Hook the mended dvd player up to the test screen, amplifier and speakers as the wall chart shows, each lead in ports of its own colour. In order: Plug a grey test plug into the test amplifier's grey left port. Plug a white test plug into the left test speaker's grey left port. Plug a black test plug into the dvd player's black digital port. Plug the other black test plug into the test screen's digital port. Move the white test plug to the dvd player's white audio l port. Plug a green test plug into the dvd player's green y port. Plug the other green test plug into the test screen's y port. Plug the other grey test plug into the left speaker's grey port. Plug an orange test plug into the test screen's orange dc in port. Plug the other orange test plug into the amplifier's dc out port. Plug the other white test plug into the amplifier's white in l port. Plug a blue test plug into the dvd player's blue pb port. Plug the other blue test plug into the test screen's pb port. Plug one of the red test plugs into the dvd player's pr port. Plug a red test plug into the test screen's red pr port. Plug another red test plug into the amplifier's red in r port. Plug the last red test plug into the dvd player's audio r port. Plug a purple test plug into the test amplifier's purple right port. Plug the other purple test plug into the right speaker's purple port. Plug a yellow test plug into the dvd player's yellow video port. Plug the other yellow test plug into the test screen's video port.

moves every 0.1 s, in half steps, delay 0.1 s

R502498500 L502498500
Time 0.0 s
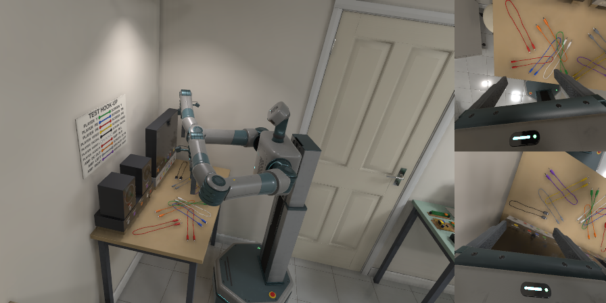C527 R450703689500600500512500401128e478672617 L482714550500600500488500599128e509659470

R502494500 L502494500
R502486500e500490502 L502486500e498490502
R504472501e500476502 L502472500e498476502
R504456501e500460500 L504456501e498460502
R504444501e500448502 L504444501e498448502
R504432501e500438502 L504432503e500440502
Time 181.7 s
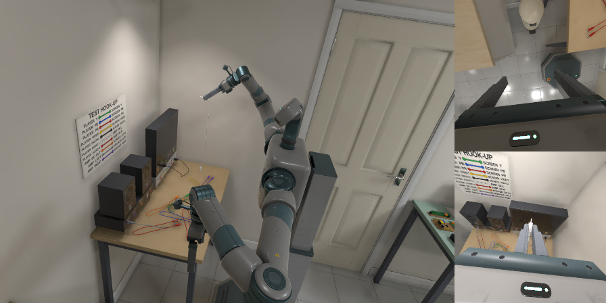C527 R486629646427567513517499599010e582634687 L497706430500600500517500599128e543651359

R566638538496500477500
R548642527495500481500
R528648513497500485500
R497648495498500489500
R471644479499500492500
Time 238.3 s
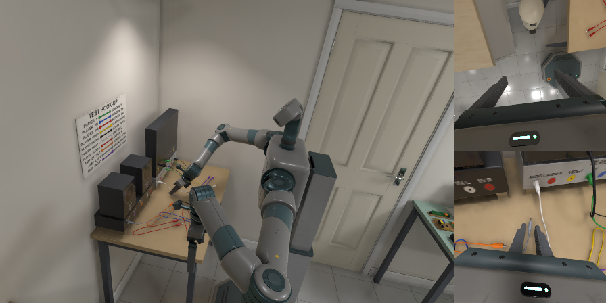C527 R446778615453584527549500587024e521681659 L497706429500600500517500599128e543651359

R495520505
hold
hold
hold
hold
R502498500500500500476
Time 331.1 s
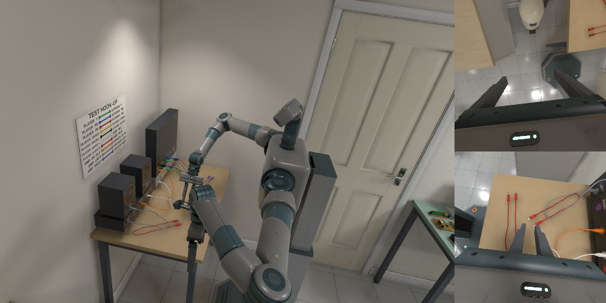C527 R475760557493584446401500514025e517665659 L497706429500600500517500599128e543651359

R539540379500452500500
R530548408498462500500
R522550443498476500500
R513544474
R506530491
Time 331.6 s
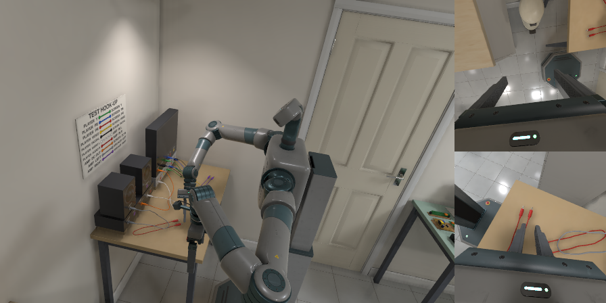C527 R481769538507583445401501488025e505674645 L497706429500600500517500599128e543651359

hold
hold
hold
hold
hold
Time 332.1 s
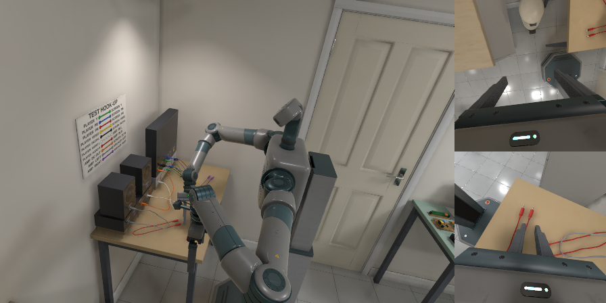C527 R481771538507583445401501488025e505675644 L497706429500600500517500599128e543651359

hold
hold
R502498502
R501498504
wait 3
R504502487500506500500
R507506469500512500500e483500479
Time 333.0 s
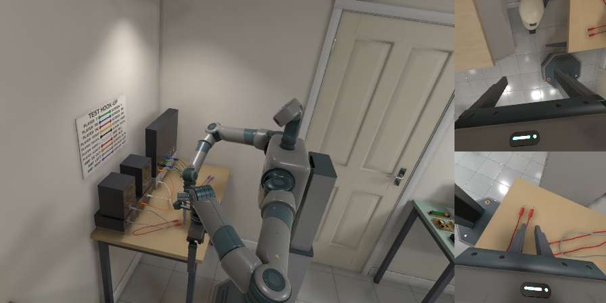C527 R481771538507583445401501488025e505675644 L497706429500600500517500599128e543651359

R511510449500520500500
R510514441500524500500
R511522439500522502500
R509532449500518502500
R506536465500512502500
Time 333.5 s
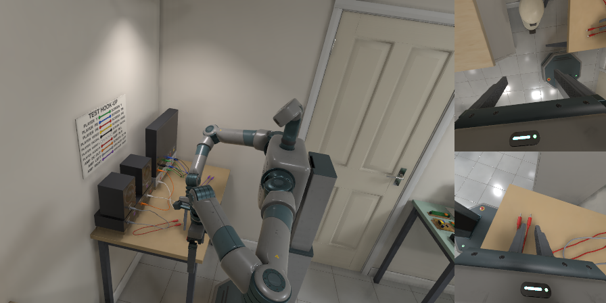C527 R482775528500584445400500502025e502680637 L497706429500600500517500599128e543651359

R503532480
R504522490
hold
hold
hold
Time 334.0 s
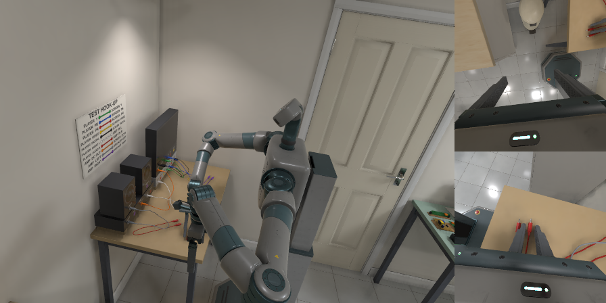C527 R483780524497584445400500505025e502686635 L497706429500600500517500599128e543651359

R502498502
hold
hold
R502498502500500500475
hold
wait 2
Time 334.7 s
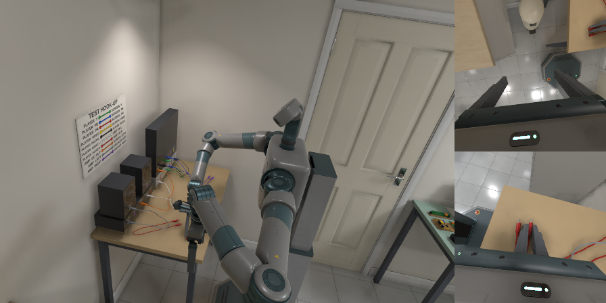C527 R483780524497584445400500506010e502686635 L497706429500600500517500599128e543651359

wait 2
R502496500
R502482500
R502462502e493472505
R500434512500504500500e498454522
R497416530500510500500e508444538
R492422570500520500500e534448571
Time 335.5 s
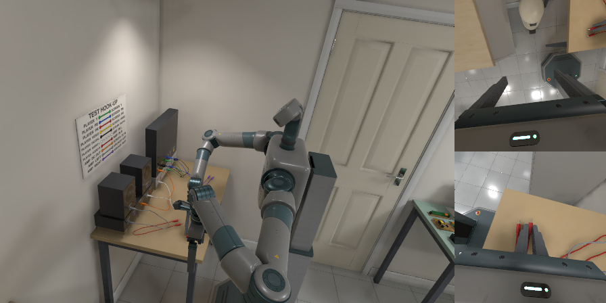C527 R483773525496584445400500507010e502680638 L497706429500600500517500599128e543651359

R485440609498530500500e562458596
R480460637498538500500e586472611
R478472648498542500500e597476608
R477478652500544500500
R475480654500546500500
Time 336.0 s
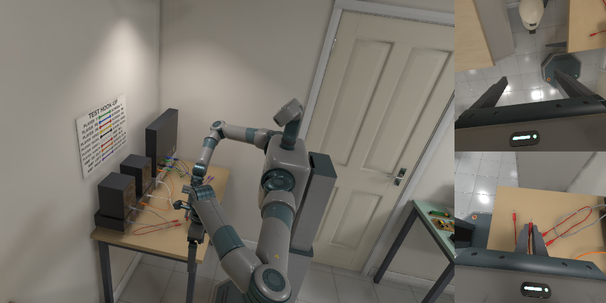C527 R478763549483583447405500530010e519673660 L497706430500600500517500599128e543651359

R477480654500546500500e606480581
R477478654500546500500e605472575
R475476654500544500500
R475472652502544500500
R475470652502544500500
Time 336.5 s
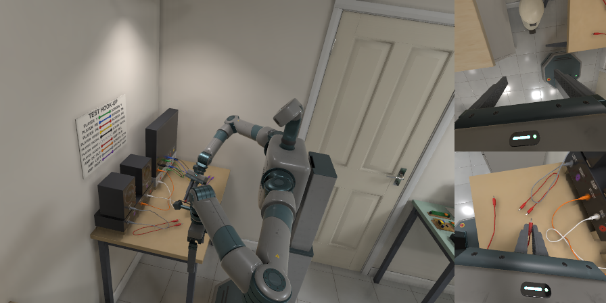C527 R472758580467583455420501559010e541668676 L497706429500600500517500599128e543651359

R477468652500544500500e592472543
R475468652500544500500e583472535
R475468652500546500500e578472530
R475472652502546500500e567480522
R475476654502546500500e562480519
